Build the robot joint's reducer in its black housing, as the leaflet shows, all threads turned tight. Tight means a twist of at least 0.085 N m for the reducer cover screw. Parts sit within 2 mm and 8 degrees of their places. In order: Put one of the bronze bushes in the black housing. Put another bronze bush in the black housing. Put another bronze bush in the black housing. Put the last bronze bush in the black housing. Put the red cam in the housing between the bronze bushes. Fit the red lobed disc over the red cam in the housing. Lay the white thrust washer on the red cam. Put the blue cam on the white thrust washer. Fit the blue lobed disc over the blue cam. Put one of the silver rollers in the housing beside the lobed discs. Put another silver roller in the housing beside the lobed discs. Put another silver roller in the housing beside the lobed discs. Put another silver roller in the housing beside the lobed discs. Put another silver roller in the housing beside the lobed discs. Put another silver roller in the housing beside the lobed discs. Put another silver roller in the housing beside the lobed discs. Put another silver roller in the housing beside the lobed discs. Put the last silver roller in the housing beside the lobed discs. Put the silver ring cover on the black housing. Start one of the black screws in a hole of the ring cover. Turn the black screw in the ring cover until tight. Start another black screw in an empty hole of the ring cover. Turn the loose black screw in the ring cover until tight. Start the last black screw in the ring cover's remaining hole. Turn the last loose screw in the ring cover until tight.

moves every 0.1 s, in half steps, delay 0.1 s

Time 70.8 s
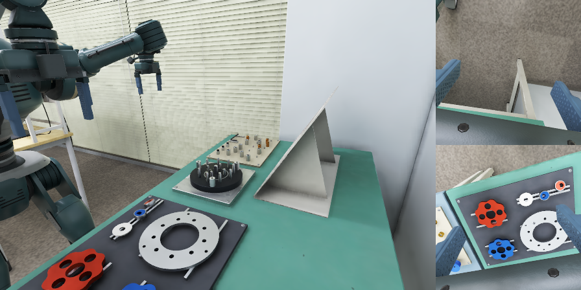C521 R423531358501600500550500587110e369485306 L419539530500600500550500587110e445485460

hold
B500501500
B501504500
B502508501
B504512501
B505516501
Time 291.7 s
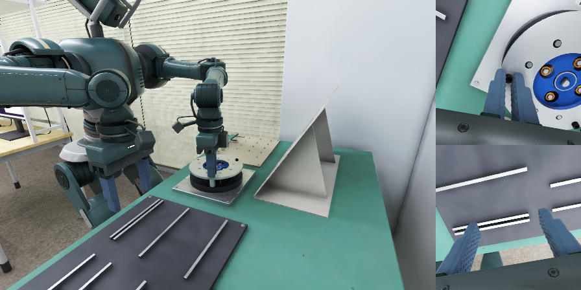C521 R453569353500600500454500411070e379507337 L491580397499600500531500595008e495516472

L502500500500618500500
L502500500500616500500
L502500500500600500510
L502500500500522500506
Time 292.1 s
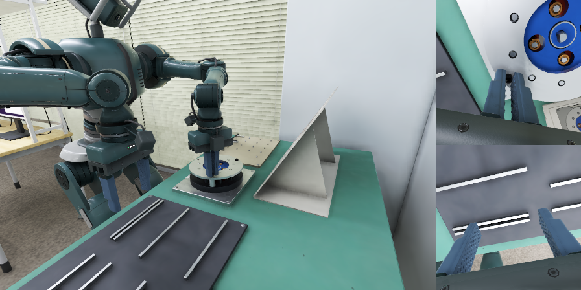C521 R453569353500600500454500411070e379507337 L491580397499600500586501550008e495516472

L500500500500440500500
L498500500500394500500
L498500500500384500500
L498500500500384500500
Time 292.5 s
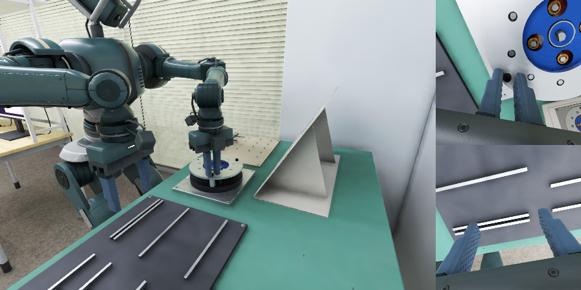C521 R453569353500600500454500411070e379507337 L491580397499600500581501559014e495516472

L500500500500384500500
L500500500500384500500
L500500500500382500500
L500500500500384500500
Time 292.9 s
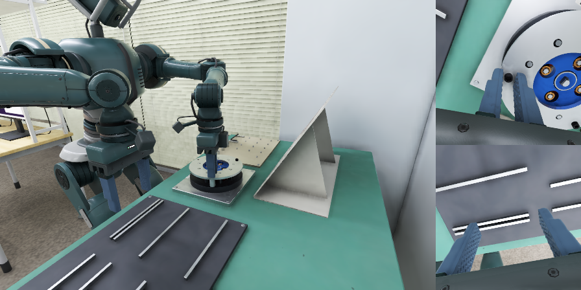C521 R453569353500600500454500411070e379507337 L491580397500600500510500600014e495516472

L500500500500386500500
L500500500500384500500
L498500500500384500500
L500500500500384500500
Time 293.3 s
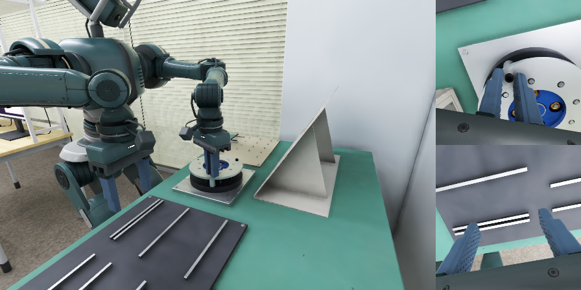C521 R453569353500600500454500411070e379507337 L491580397500600500441500581014e495516472

L500500500500384500500
L500500500500384500500
L500500500500384500500
L500500500500384500500
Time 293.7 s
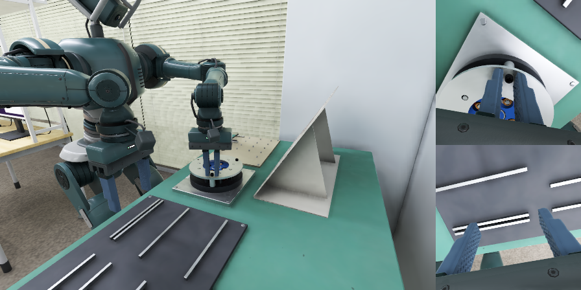C521 R453569353500600500454500411070e379507337 L491580397499600500400499501014e495516472

L500502500500384500500
L500502500500384500500
L500500500500384500500
L500498500500382500500
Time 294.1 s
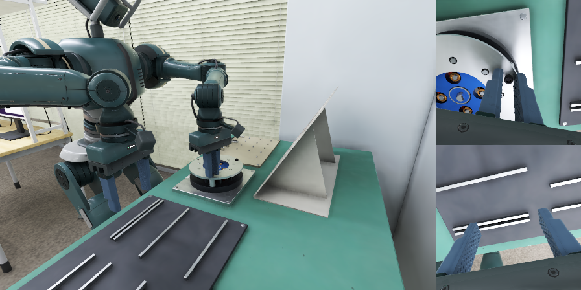C521 R453569353500600500454500411070e379507337 L491580397499600500425499434014e495517472

L500500500500384500500
L500500500500384500500
L500500500500384500500
L500500500502384500500
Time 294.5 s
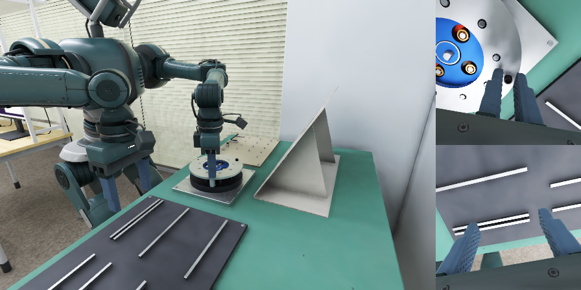C521 R453569353500600500454500411070e379507337 L491580397499600499509499400014e495517472

L500500500502384500500
L498500500500384500500
L500500500500392500500
L500500500500432500500
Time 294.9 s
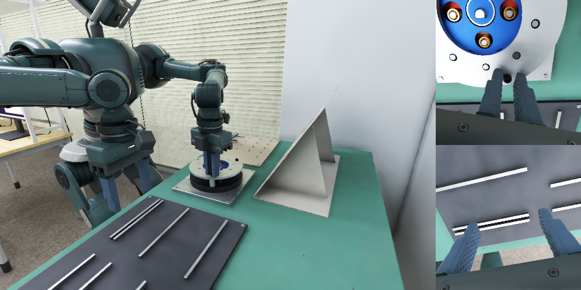C521 R453569353500600500454500411070e379507337 L491580397499600500580500440014e495518472

L500500500500472500500
hold
hold
L500500500500546500485
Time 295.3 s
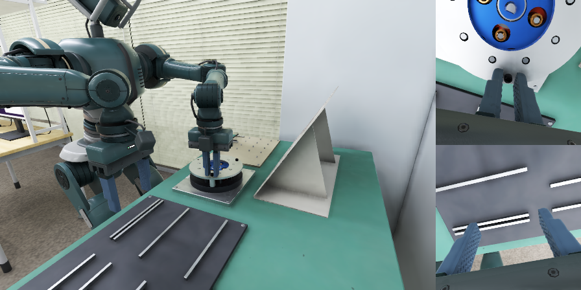C521 R453569353500600500454500411070e379507337 L491580397499600499594500467014e495518472

L500500500500592500500
L500500500500616500500
L502500500500616500500
L502500500500616500500
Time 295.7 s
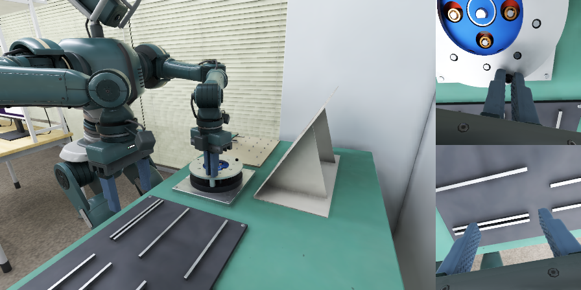C521 R453569353500600500454500411070e379507337 L491580397499600500566500425009e495518472

L502500500500614500500
L502500500500616500500
L502500500500616500500
L502500500498616500500
